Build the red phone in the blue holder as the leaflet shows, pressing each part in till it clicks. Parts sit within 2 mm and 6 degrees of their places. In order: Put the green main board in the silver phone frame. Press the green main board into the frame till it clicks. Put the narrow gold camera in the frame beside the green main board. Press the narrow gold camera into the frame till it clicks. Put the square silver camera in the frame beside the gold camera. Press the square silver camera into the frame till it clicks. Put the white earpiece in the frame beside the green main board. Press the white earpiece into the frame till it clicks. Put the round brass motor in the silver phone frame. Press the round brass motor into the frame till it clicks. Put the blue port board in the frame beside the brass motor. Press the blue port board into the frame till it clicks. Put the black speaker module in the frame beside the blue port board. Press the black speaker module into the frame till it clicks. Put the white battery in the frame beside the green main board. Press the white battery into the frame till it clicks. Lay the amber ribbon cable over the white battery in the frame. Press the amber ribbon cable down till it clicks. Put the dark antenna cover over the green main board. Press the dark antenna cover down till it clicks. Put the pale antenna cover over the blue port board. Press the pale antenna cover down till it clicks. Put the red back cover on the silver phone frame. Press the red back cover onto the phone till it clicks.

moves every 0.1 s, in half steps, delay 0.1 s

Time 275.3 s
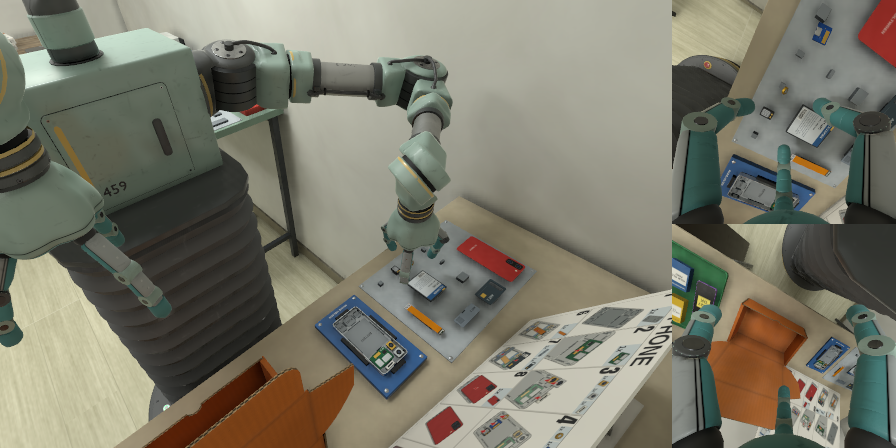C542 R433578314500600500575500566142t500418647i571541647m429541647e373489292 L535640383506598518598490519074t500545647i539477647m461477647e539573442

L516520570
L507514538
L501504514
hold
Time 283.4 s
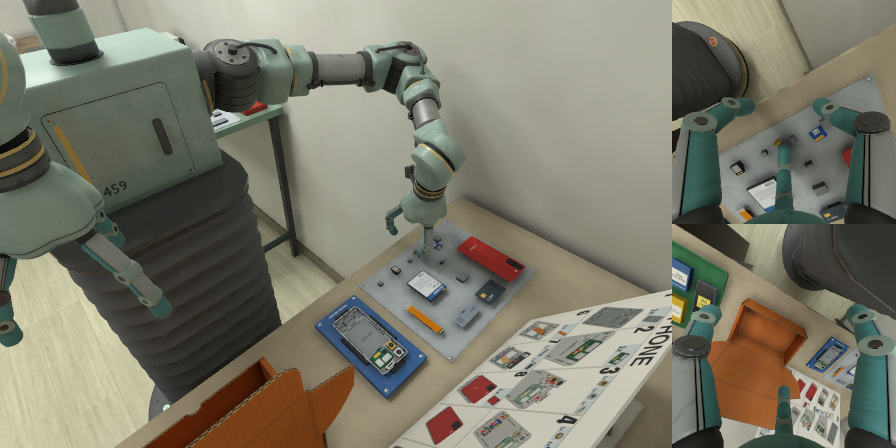C542 R433578314500600500575500566142t500418647i571541647m429541647e373489292 L540646403495598520575490565074t500545647i539477647m461478647e533572459

L491494504
L491494504
L491492504
L491492504
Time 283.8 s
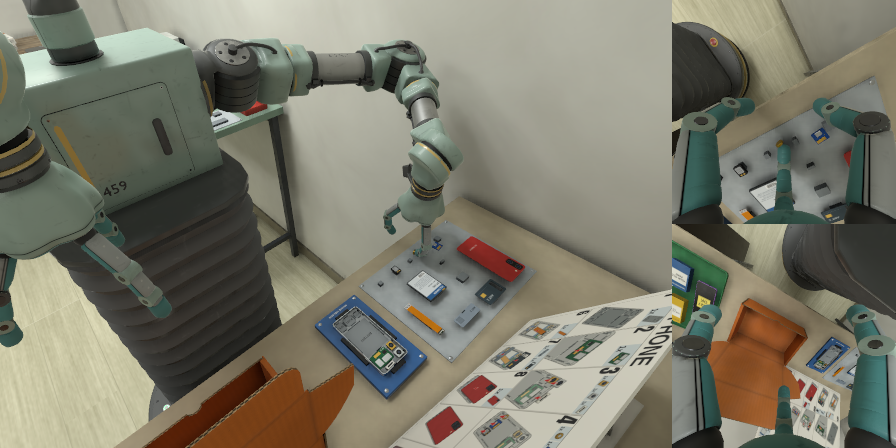C542 R433578314500600500575500566142t500418647i571541647m429541647e373489292 L539646403495598520575490565074t500545647i539477647m461478647e533572459

L491490504
L494476503
L496466503
L497466501
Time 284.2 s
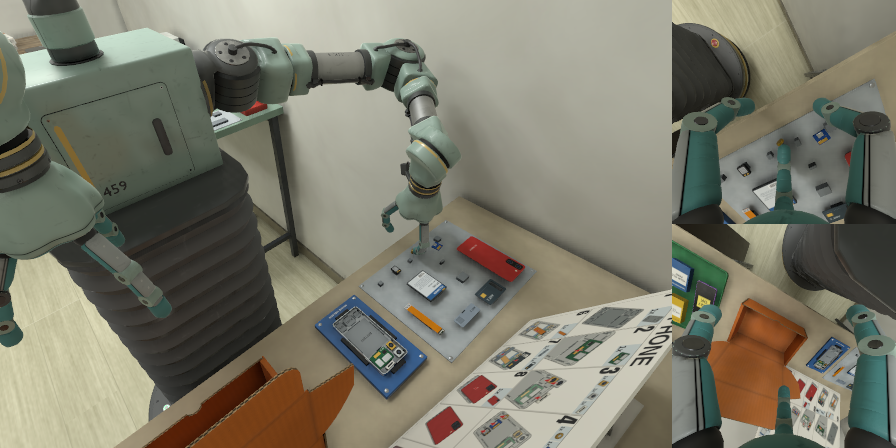C542 R433578314500600500575500566142t500418647i571541647m429541647e373489292 L538645404495598520575490565074t500545647i539477647m461478647e533572460

hold
hold
hold
hold
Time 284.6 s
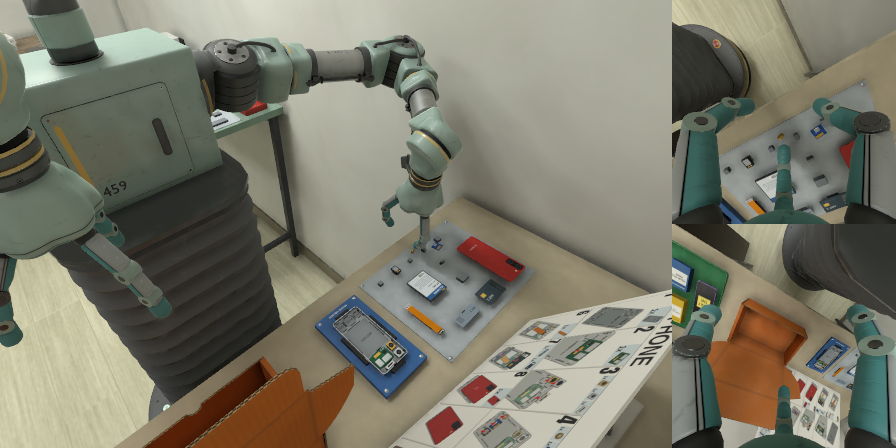C542 R433578314500600500575500566142t500418647i571541647m429541647e373489292 L538641404495598520575490565074t500545647i539477647m461478647e533570461

L492504507496500498500
L485512510494500499500
L484514512494500499500
L489512508
L494508503498500499500
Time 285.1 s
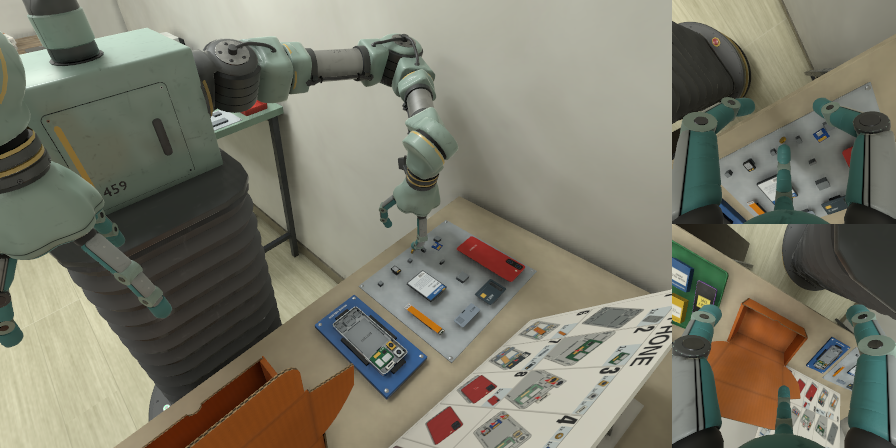C542 R433578314500600500575500566142t500418647i571541647m429541647e373489292 L536643405496598518575491566074t500545647i539477647m461478647e531570463

L495506502
L495502502
L492500502
L491500504
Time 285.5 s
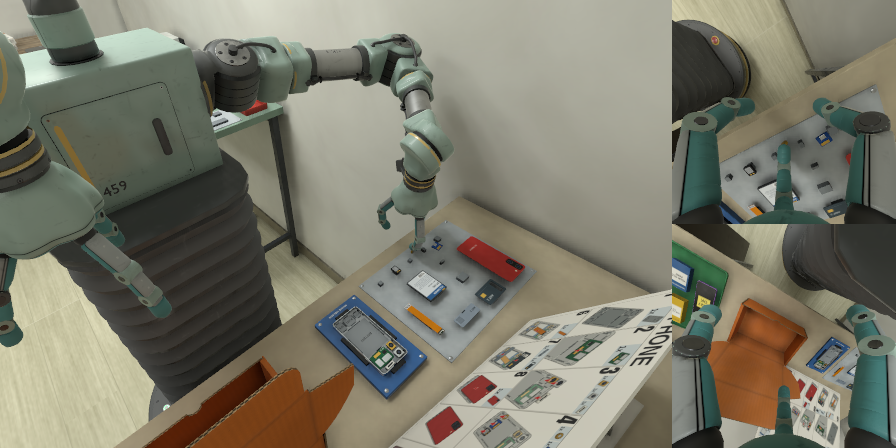C542 R433578314500600500575500566142t500418647i571541647m429541647e373489292 L536644405496598517575492566074t500545647i539477647m462478647e531570464

L493500505
L493498505m499499500
L493498505
L491498504m498499500
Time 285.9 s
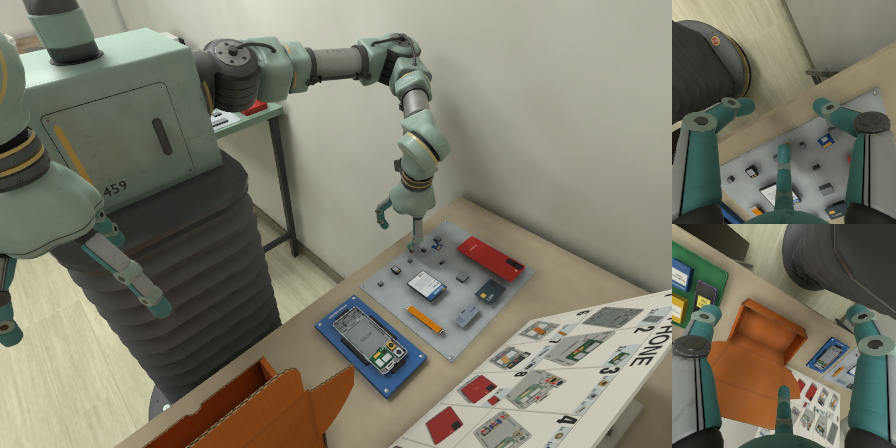C542 R433578314500600500575500566142t500418647i571541647m429541647e373489292 L535644406496598517575492566073t500545647i539477647m462478647e531570464

L491496504m499499500
L491484504
L491472504
L494472503
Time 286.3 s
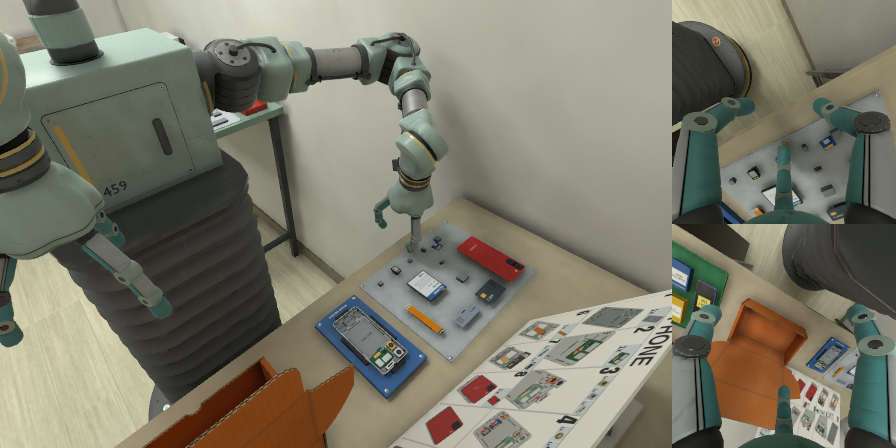C542 R433578314500600500575500566142t500418647i571541647m429541647e373489292 L534644407496598517575491566074t500545647i539477647m461477647e531570465

hold
hold
hold
hold
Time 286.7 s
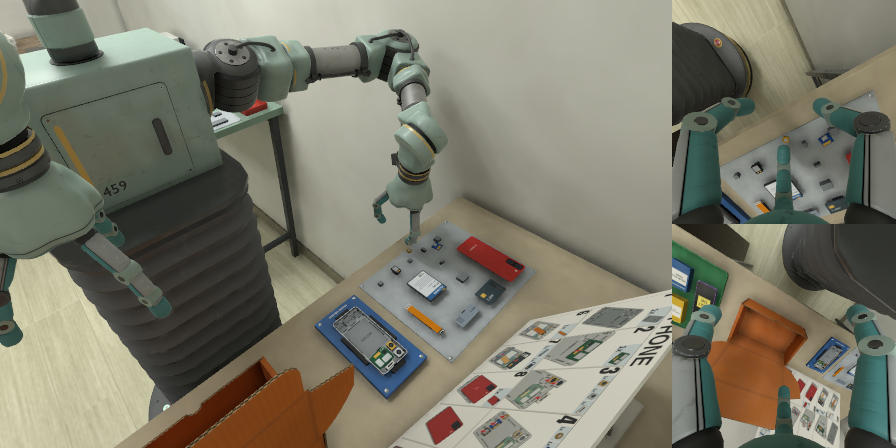C542 R433578314500600500575500566142t500418647i571541647m429541647e373489292 L534641407496598517575491566074t500545647i539477647m461477647e530569466

L501492485496500498500t500493493i493505491m507505491
L507490467492500498500t500489489i490506487m510506487
L512498445484500496500t500488487i490506488m510506488
L515510435478500495500t500490492i491505494m510506494
L514524441476500494500i491506498m510506498
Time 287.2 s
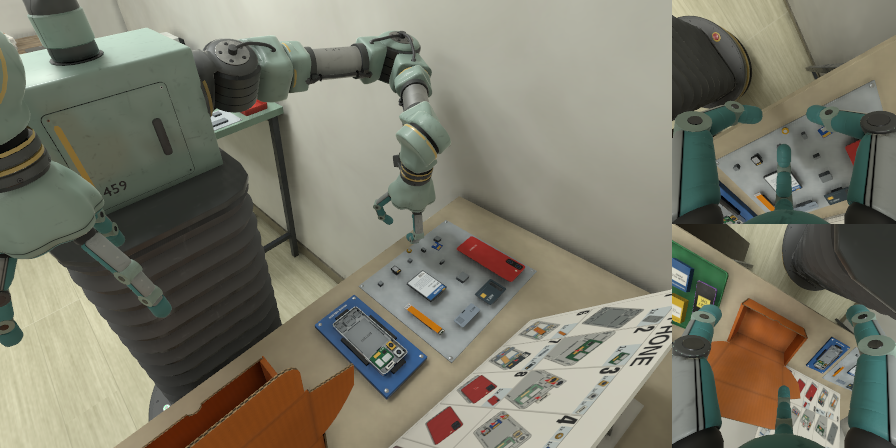C542 R433578314500600500575500566142t500418647i571541647m429541647e373489292 L535641401497599512575494566048t500532634i528484634m472484634e532570463

L511530456478500495500t500496499i490506499m509505499
L505524473t500497500
Lt500495500i495503500m505503500
Lt500493500i496502500m504502500
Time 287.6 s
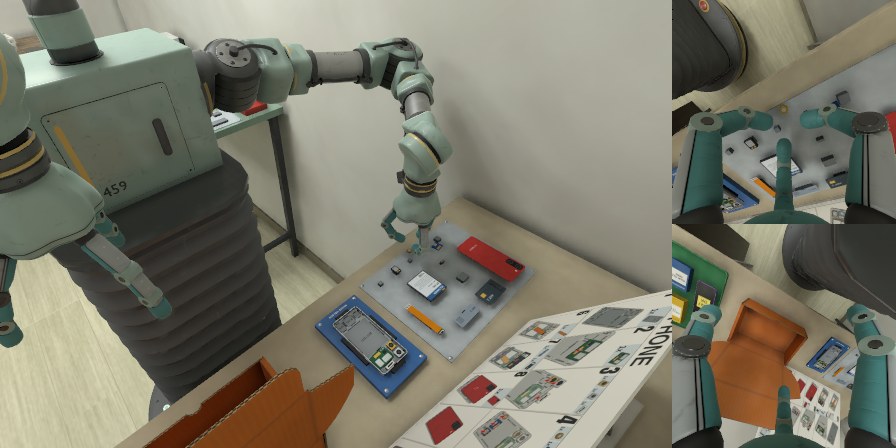C542 R433578314500600500575500566142t500418647i571541647m429541647e373489292 L537645394500600501575500566029t500526633i517490633m482490633e532572462

L497498501498500499500t500495500m503502500
Lt500496500
Lt500496500
Lt500496497i494503496m506504496
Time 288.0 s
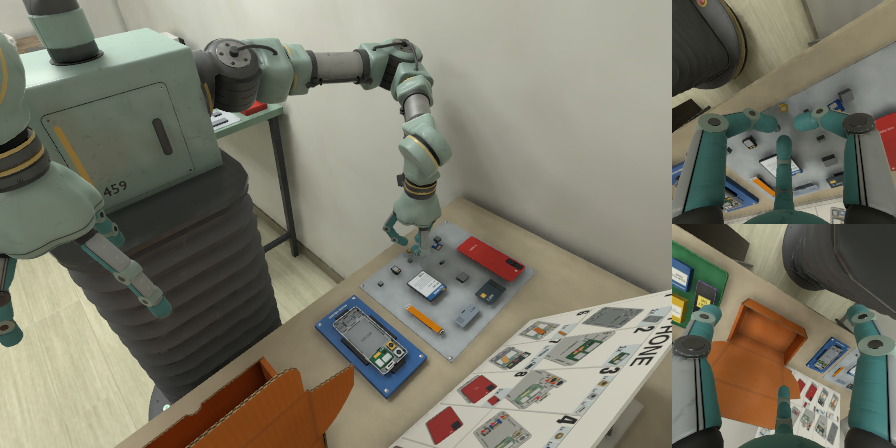C542 R433578314500600500575500566142t500418647i571541647m429541647e373489292 L537646394500600500575500566020t500520633i514492633m485492633e532572462

L495502504t500499499i498501499m503501499
L494512511t500499501i501499501m499499501
L494522515i503498502m497498502
L494526515
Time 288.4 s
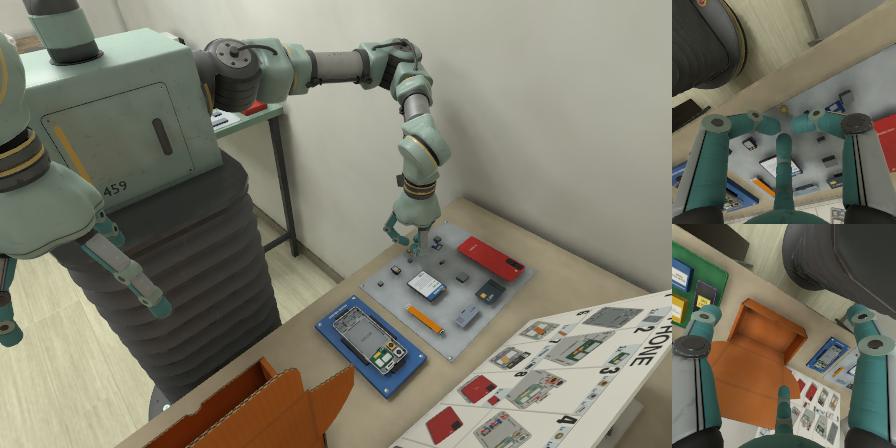C542 R433578314500600500575500566142t500418647i571541647m429541647e373489292 L537647394500600500575500566014t500517632i512493631m488493631e531572463

L496524511
L497522505
L497516501
hold
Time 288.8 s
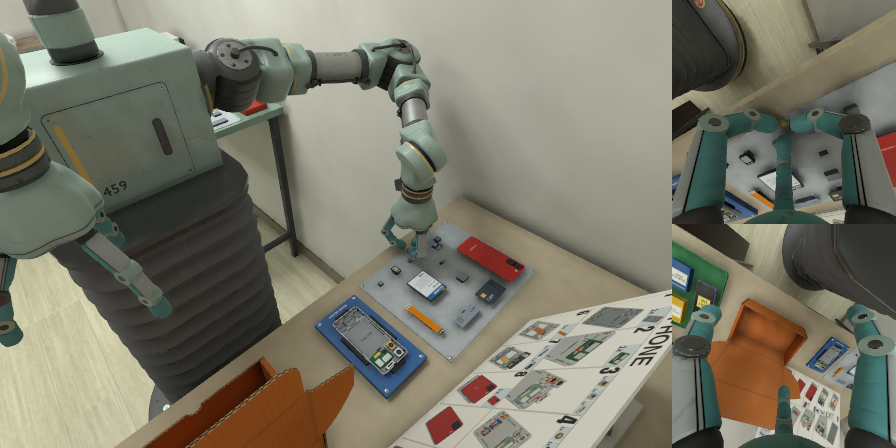C542 R433578314500600500575500566142t500418647i571541647m429541647e373489292 L537652396500600500575500566017t500517633i514492632m486492633e531573464

hold
hold
Lt500495499i497502500m503502500
Lt500494499i496503500m504502500
Lt500495500i496503500m504502500
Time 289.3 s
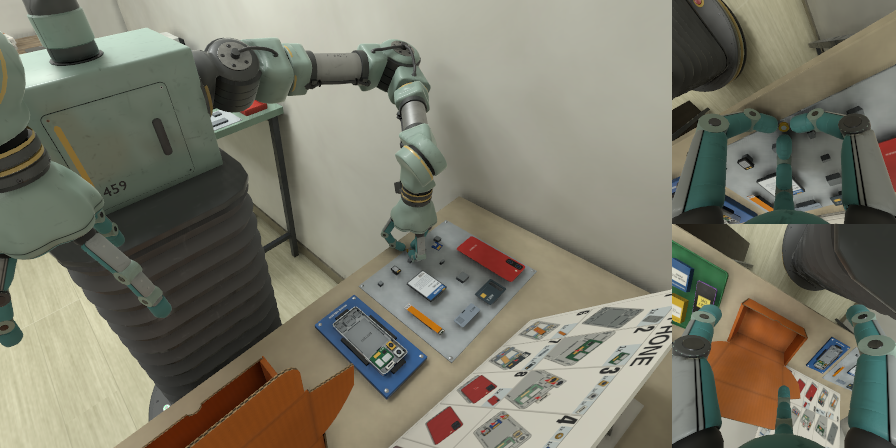C542 R433578314500600500575500566142t500418647i571541647m429541647e373489292 L537652396500600500575500566013t500514632i513492633m487493632e531574463

Lt500496500i496503500m504502500
Lt500496500i496502500m504502500
Lt500501500i499500500m501500500
Lt500498498i497502497m503502497
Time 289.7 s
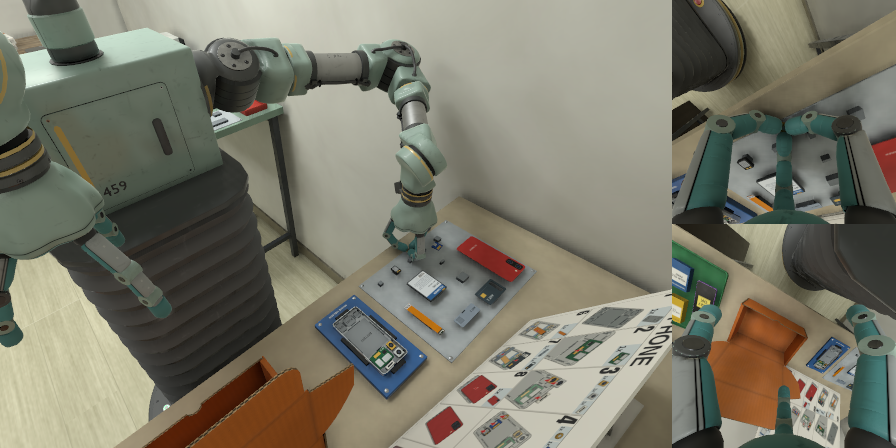C542 R433578314500600500575500566142t500418647i571541647m429541647e373489292 L537652396500600500575500566006t500510633i510494634m490494634e531573463

Lt500497497i495503496m505503496
hold
Lm505502497
hold
